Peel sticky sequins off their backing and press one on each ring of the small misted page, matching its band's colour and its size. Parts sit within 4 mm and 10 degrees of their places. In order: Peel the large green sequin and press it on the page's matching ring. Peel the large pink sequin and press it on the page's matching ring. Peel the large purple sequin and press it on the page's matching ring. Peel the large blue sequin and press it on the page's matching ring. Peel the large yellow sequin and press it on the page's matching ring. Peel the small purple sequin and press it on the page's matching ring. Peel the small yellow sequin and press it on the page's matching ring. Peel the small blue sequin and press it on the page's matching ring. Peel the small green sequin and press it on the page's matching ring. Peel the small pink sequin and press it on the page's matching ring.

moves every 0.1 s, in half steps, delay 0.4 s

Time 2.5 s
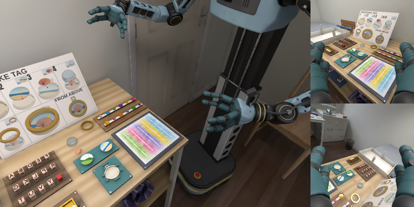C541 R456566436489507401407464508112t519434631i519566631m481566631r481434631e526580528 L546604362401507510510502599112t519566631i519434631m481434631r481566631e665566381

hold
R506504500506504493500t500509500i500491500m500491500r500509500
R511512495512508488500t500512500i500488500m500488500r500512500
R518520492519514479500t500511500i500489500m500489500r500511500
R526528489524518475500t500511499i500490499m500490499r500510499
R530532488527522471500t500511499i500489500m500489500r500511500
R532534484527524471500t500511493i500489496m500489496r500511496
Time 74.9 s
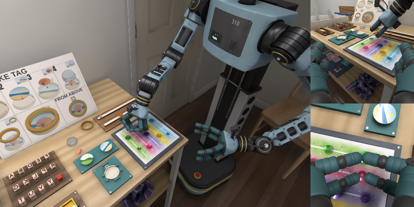C541 R480661382467580450416499554000t519493608i519507608m481511609r481489610e527621481 L546644362401507510510502599112t519566631i519434631m481434631r481566631e665606382

R501504502
hold
Rt500501499i500498499m500496497r500505497
Rt500503498i500495497m500493495r500508495
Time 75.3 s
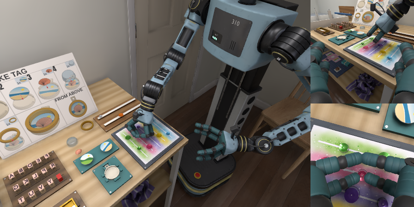C541 R485664378470581449413500550000t519494608i519506607m481511609r481489610e529621478 L546644362401507510510502599112t519566631i519434631m481434631r481566631e665606382

Rt500504497i500494495m500491494r500509494
R500502504t500502498i500497497m500493495r500507495
R499506503t500499500i500501500m500497498r500503498
R499510503
R501508502
R501506502
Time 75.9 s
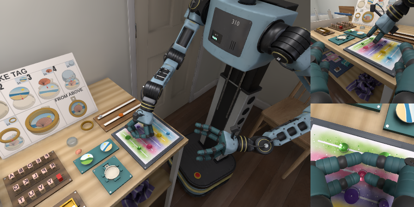C541 R485664378471580448413500550000t519494608i519506607m481511609r481489610e529621478 L546644362401507510510502599112t519566631i519434631m481434631r481566631e665606382

Rt500502499i500497498m500494496r500506496
Rt500504498i500494496m500491494r500509494
hold
Rt500501500i500499500m500495498r500504498
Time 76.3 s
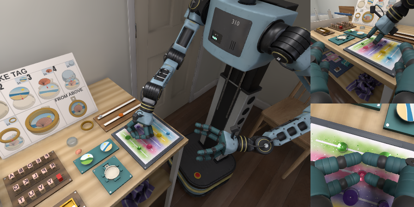C541 R485665378471580448413500550000t519492608i519507608m481511609r481489609e529621477 L546644362401507510510502599112t519566631i519434631m481434631r481566631e665606382

Rt500499500i500501500m500497498r500503498
Rt500496502i500504502m500499500r500501500
R500502504t500486508i500514508m500509506r500491506
R500500504t500476510i500526511m500522510r500478510
Rt500474509i500528510m500526510r500474510
R501496502t500482505m500527508r500473508
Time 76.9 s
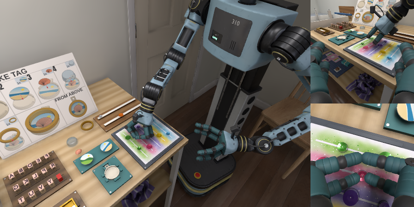C541 R485666378471581448413500550000t519493608i519507608m481511609r481489609e529621477 L546644362401507510510502599112t519566631i519434631m481434631r481566631e665606382

R499486503m500525505r500476505
R506470508m500521504r500479504e494502511
R515450520m500515501
R532430536498498501500m500500499r500500499
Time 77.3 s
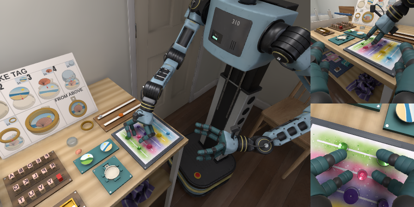C541 R485664378471580448413500550047t519467619i519531619m481526616r481474616e529621477 L546644362401507510510502599112t519566631i519434631m481434631r481566631e665606382

R546416553498496501500m500495498r500505498
R554410562498496501500
R555414564498496501500m500497499r500503499
R554424562498496501500e507514547
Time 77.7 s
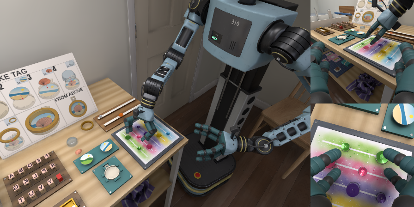C541 R486659379471581448413500550059t519462620i519538620m481544622r481456622e528621479 L546644362401507510510502599112t519566631i519434631m481434631r481566631e665606382

R553438560
R548452554500496500500r500501500
R541464546
R529478533500498500500
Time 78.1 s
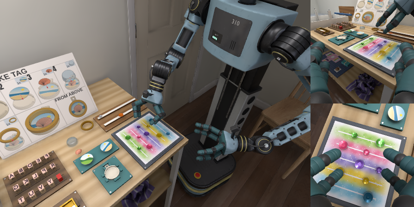C541 R495644389471579446412500547059t519462620i519538620m481539620r481461620e530625488 L546644362401507510510502599112t519566631i519434631m481434631r481566631e665606382

R517488519
hold
hold
hold
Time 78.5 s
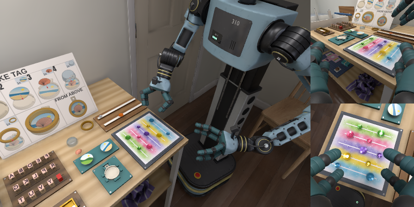C541 R502636398472579445411500546059t519462620i519538620m481539620r481462620e532627495 L546644362401507510510502599112t519566631i519434631m481434631r481566631e665606382

hold
hold
hold
hold
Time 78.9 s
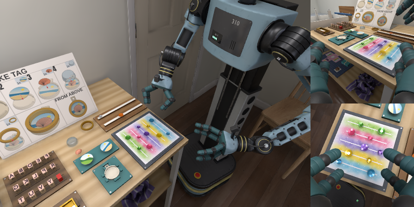C541 R504636399472579445411500546059t519462620i519538620m481539620r481462620e532627496 L546644362401507510510502599112t519566631i519434631m481434631r481566631e664606382

hold
hold
hold
hold
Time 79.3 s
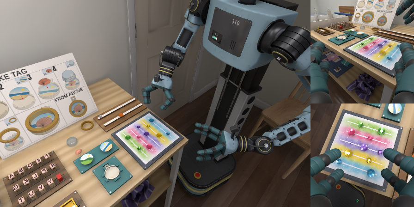C541 R504636399472579445411500546059t519462620i519538620m481539620r481462620e532627496 L546644362401507510510502599112t519566631i519434631m481434631r481566631e664606382

hold
hold
hold
hold
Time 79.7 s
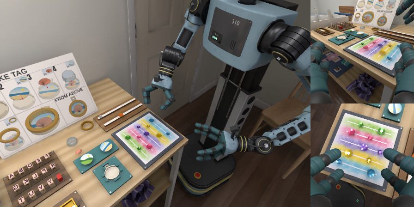C541 R504636399472579445411500546059t519462620i519538620m481539620r481462620e532627496 L546644362401507510510502599112t519566631i519434631m481434631r481566631e665606382

done
